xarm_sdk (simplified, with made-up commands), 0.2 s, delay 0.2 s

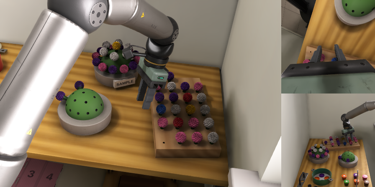R 509 -236 127, -24 18 -95, 87 48 -13, 38. Camera -218 -307 736, 78 9 -62, 14 -99 4
arm.set_servo_cartesian([508.8, -236.3, 127.2, -172.1, -15.5, 116.5])
arm.set_gripper_position(295)

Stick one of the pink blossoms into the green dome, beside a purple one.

arm.set_servo_cartesian([499.7, -303.1, 110.8, -179.2, -27.0, 122.5])
